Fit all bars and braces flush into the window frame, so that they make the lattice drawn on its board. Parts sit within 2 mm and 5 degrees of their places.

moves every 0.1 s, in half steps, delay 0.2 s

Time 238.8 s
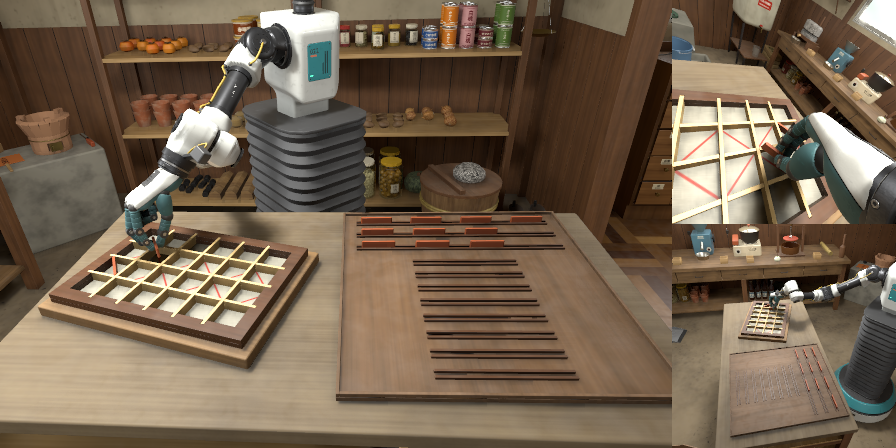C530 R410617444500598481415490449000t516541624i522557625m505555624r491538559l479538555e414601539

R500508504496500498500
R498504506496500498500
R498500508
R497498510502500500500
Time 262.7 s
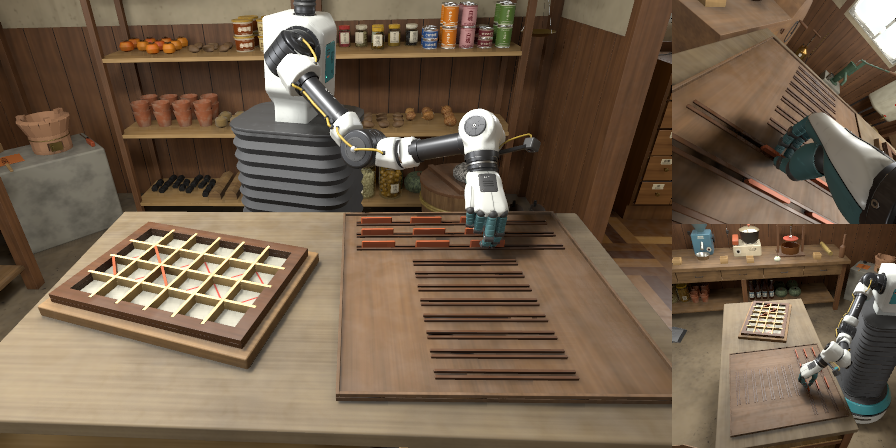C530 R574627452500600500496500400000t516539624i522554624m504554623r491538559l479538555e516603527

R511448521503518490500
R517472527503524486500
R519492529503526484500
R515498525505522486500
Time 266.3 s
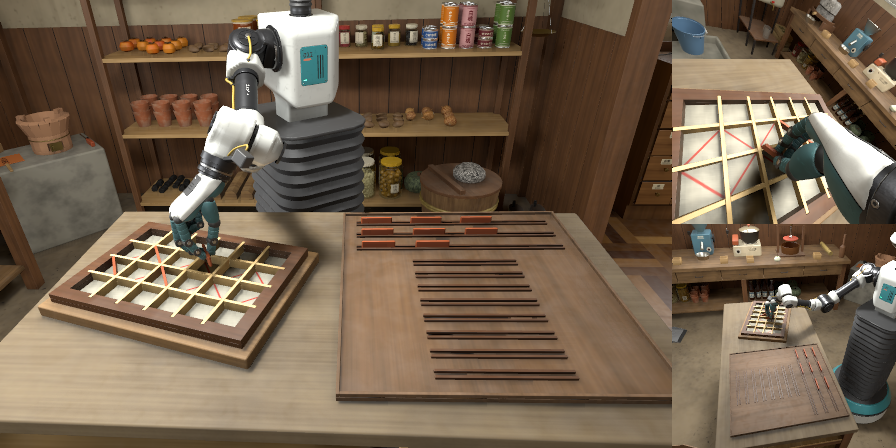C530 R437616433512599492413506451000t516539624i522555625m504553623r491538559l479538555e445599523

R500498504498498502500
R500500506496496502500
R500500508494496502500
R498502508496496502500
R498502506496498502500
R500504504
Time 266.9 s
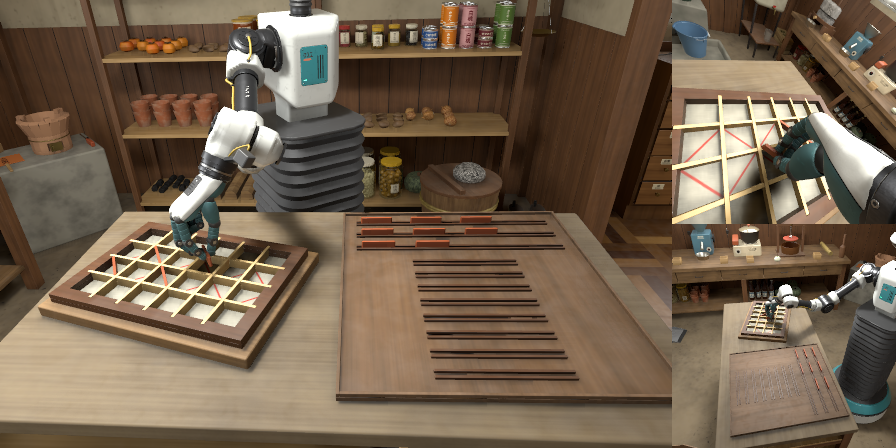C530 R437616433511599490414504449000t516539624i522555625m504553623r491538559l479538555e444601524

R502504504498500500500
R502506504498500498500
R500506504496500498500
R498504506
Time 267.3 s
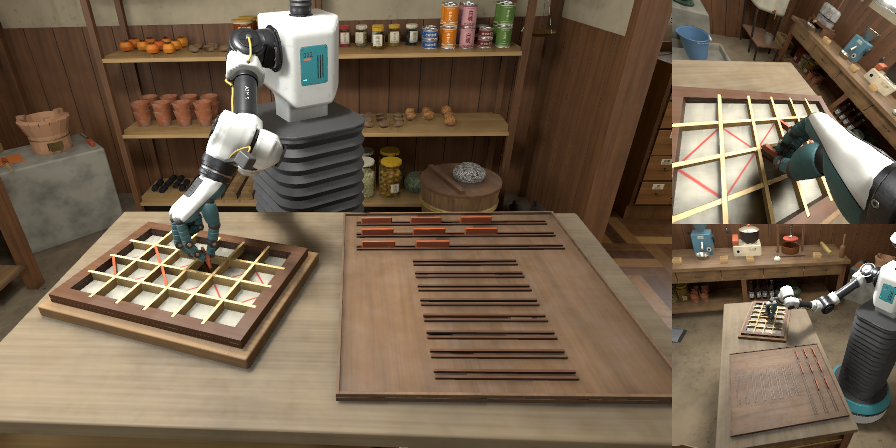C530 R436618434511599488414503448000t516539624i522555625m504553623r491538559l479538555e443603526

R498500508
R499498510502500502500
R500498506506500504500
R502502502514500507500
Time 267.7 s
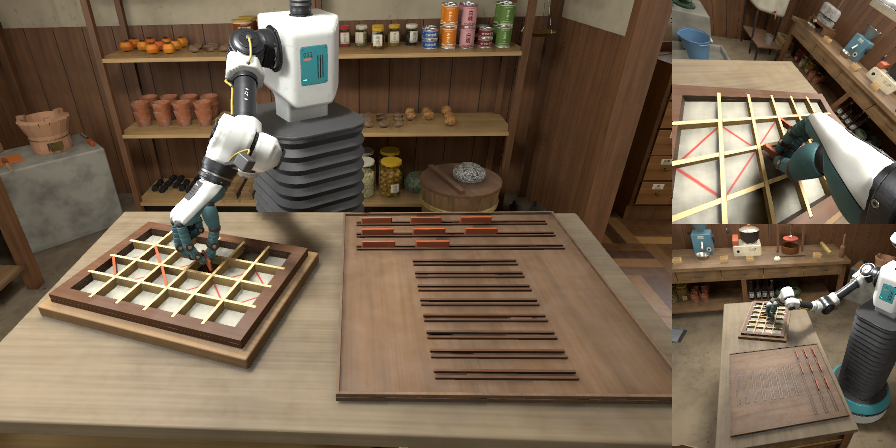C530 R436619434512598487414503448000t516539624i522555625m504553623r491538559l479538555e442605527

R504504498518500507500
R504506496518500507500
R502506498514500507500
R502504498508500504500
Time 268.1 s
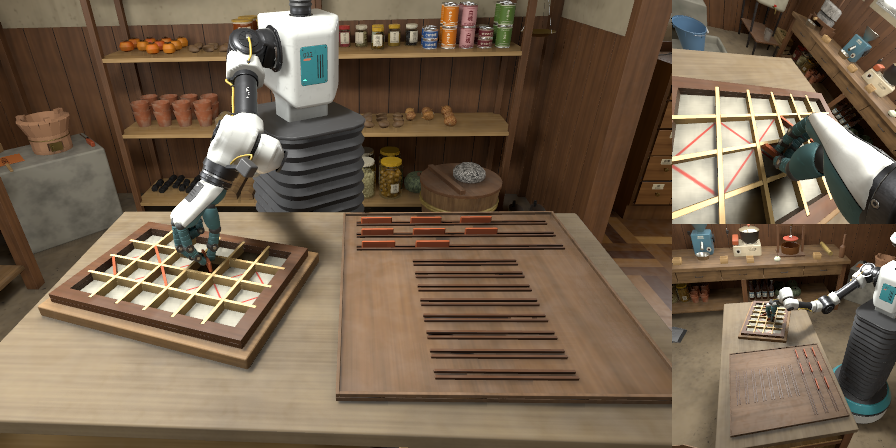C530 R436620434508599494414504449000t516539624i522555625m504553623r491538559l479538555e445602525

R502506500
R502504502
R502504504
hold
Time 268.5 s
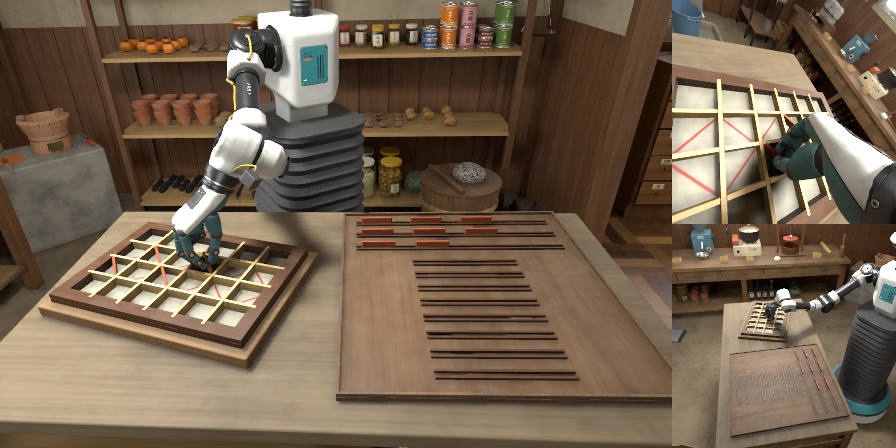C530 R436622434505600501414505449000t516539624i522555625m504553623r491538559l479538555e447598523

hold
hold
Rt500496499i500503500m500503500
Rt501498499i499503500
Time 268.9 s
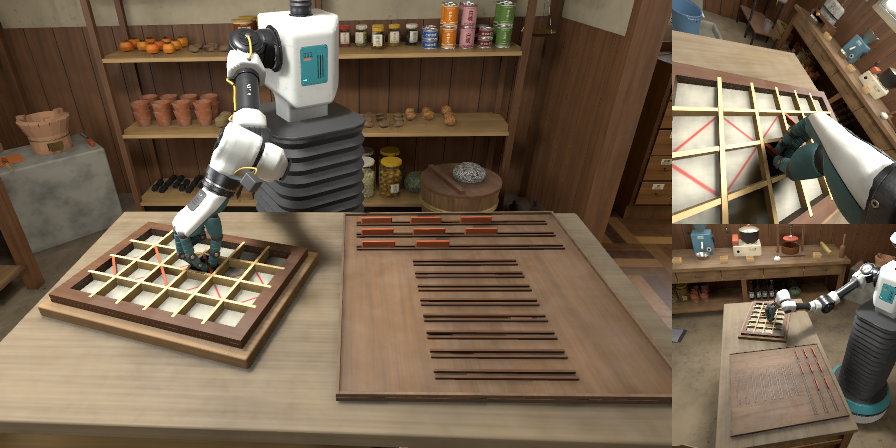C530 R436623434505600501414505449000t516539624i522555625m504553623r491538559l479538555e447599523

Rt501498499i499503500
R500496502t500495499i500503500m500503500
Rt499494501i501503500m500503500
Ri501502500
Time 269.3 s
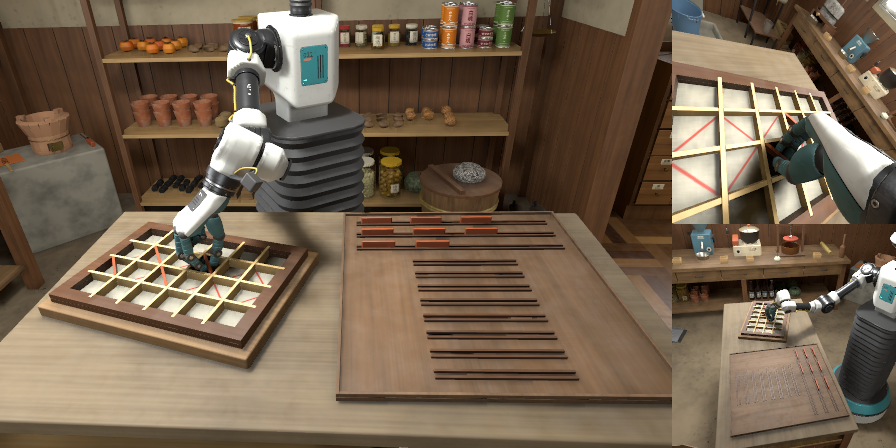C530 R436623434505600501414505449005t517537623i521557625m504555623r491538559l479538555e447599523

Rt499498501m500504500
Rm500505501
Rm500505502
Rm499503502
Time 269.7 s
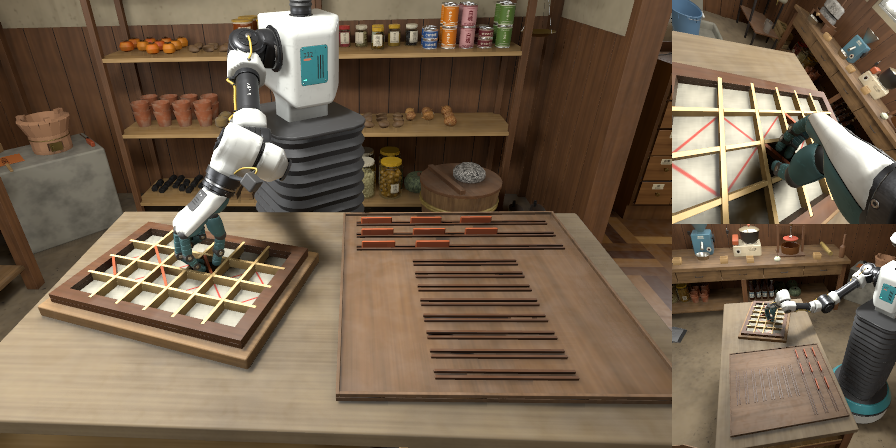C530 R436623434505600501414505449013t516531624i522560625m504557622r491538559l479538555e447598523

Rm499501501
Rm499499501
Rm499498501
Rm500497500
R502488504m500497500
R502472504m501499499
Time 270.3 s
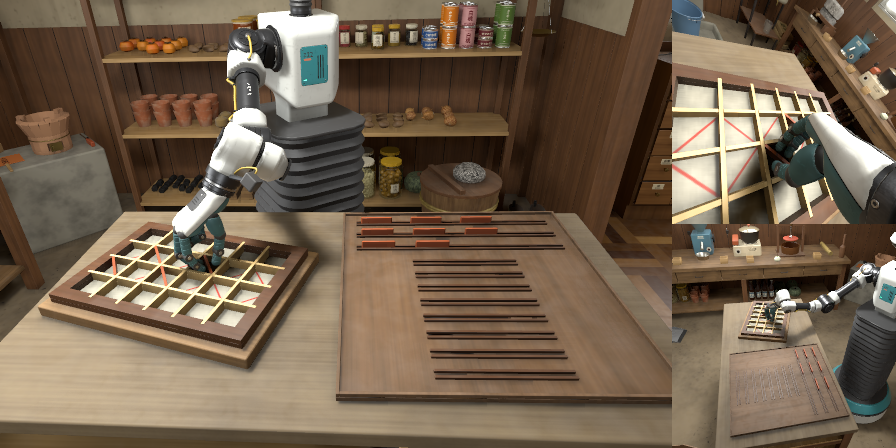C530 R436623434505600500414504449013t516531624i522560625m503558624r491538559l479538555e447598523

R520456503500494502500m501501500
R550456507500488502500i499500500m501503501
R586466509500480502500i499499500m500503502
R608482510498474502500i499498500
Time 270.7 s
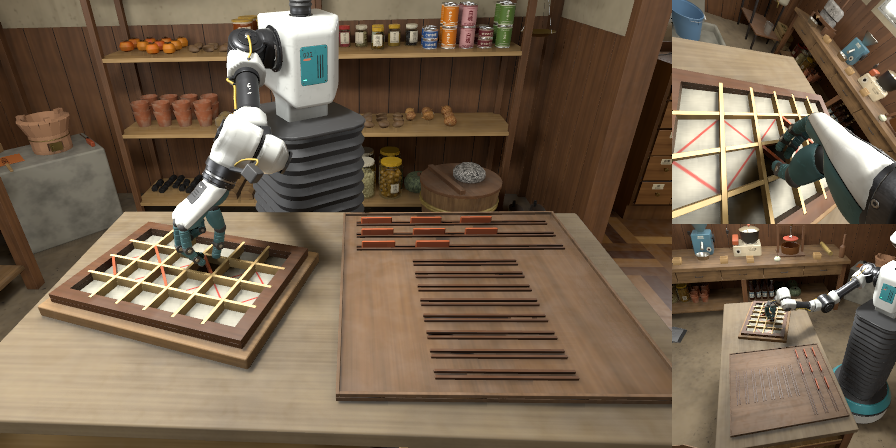C530 R438618434504600501415504447013t516531624i522560625m504557623r491538559l479538555e448597522

R616492508498472502500
R618496508498470502500
R616496510500470502500i500501500
R618498510500470502500i500501501
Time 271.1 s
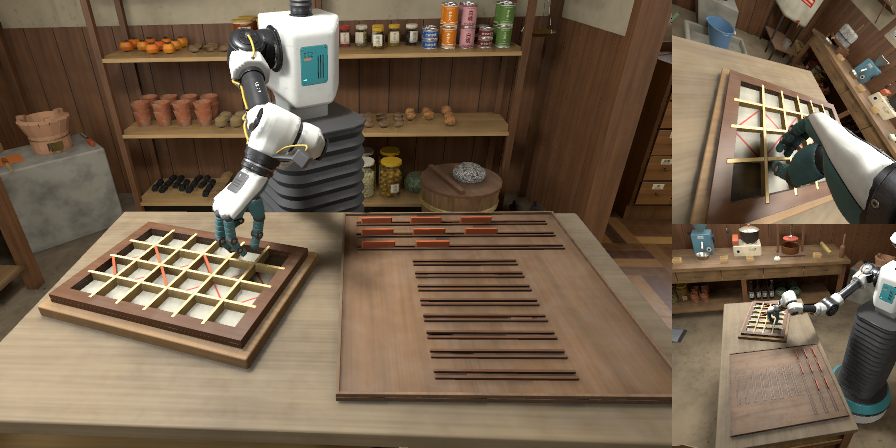C530 R458615435503600501425503434013t516531624i521558625m504559625r491538559l479538555e458597524

R618498510498472502500
R618498510498472502500
R610496510498472502500
R598498509498476500500
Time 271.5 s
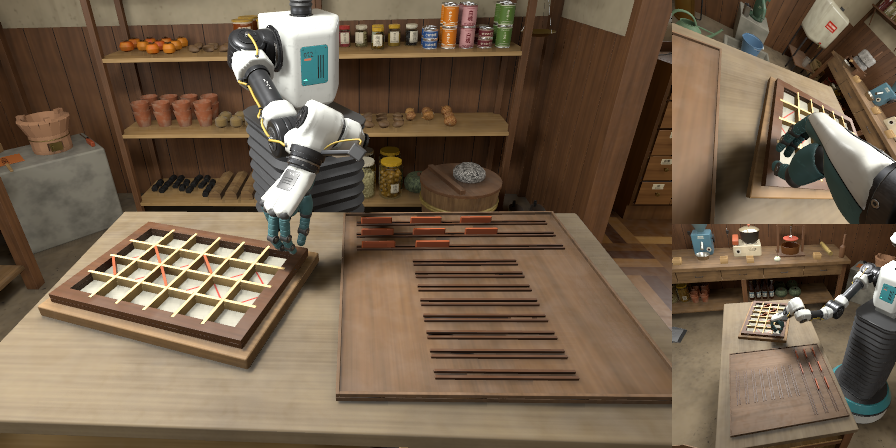C530 R480616436501600501440501420014t516531624i521560625m504559625r491538559l479538555e471594528

R578496506498480500500
R558496505500486500500
R536496504500490500500
hold
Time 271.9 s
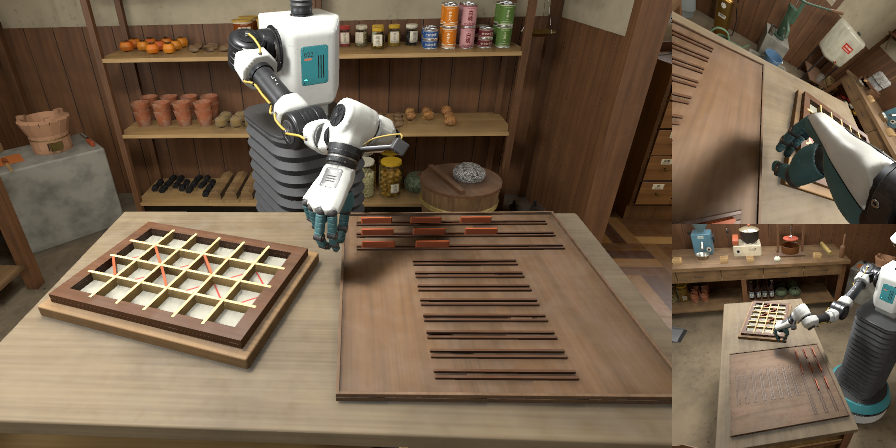C530 R498616437500600500453500412013t516531624i521559626m504559625r491538559l479538555e480590531

R506498504
hold
hold
B500500504
B500500515
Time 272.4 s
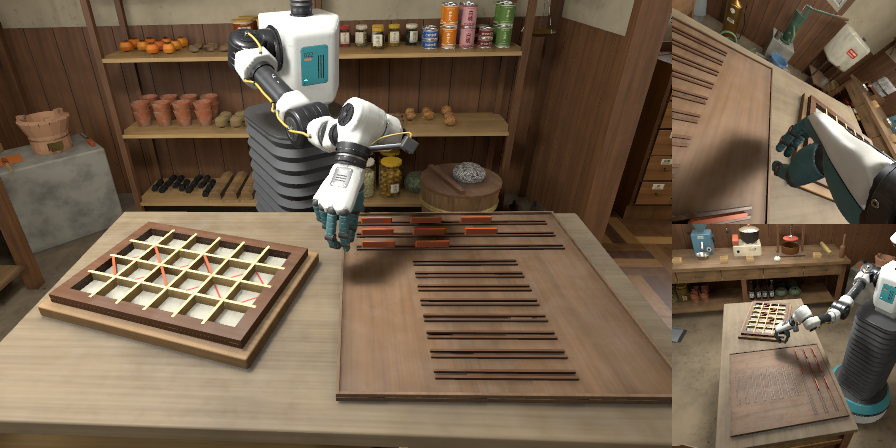C530 R502616437500600500455500410013t516531624i521559626m504559625r491538559l479538555e482589531

B500501531
B500501548
B500502560
B500502568
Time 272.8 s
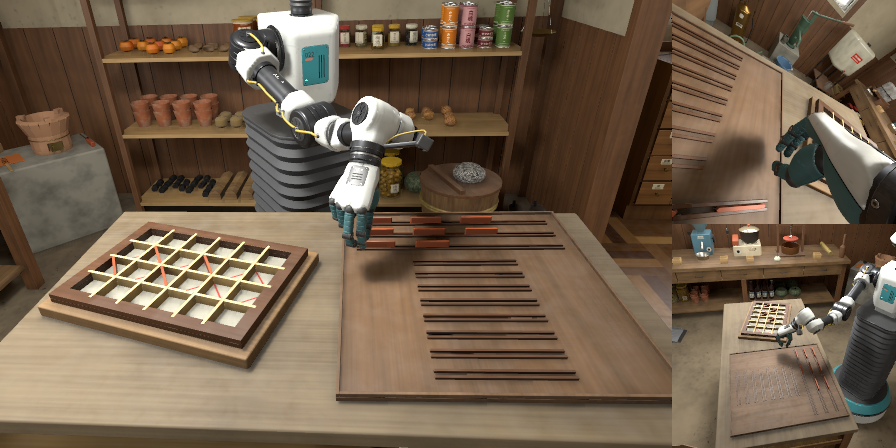C530 R512616439501600500461501408013t516531624i521559626m504559625r491538559l479538555e486589532

B500502572
B500501573
B501501567
B501501557
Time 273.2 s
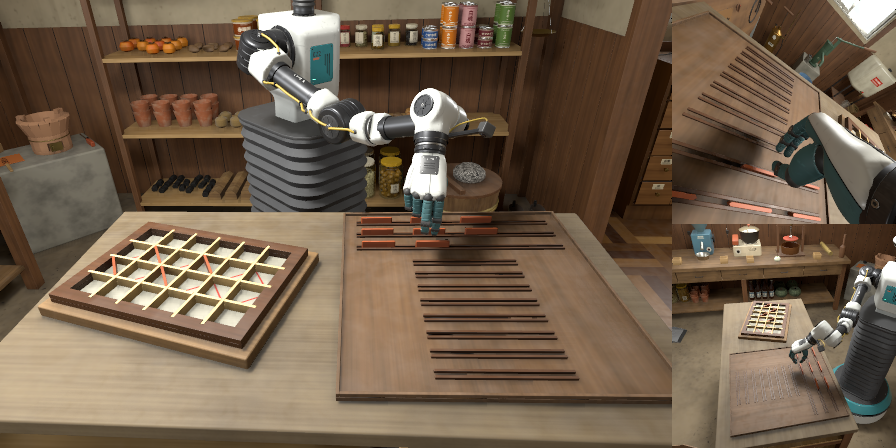C530 R548616451500600500479500402013t516531624i521559626m504559625r491538559l479538555e503589536

B500501542
B500501526
hold
hold
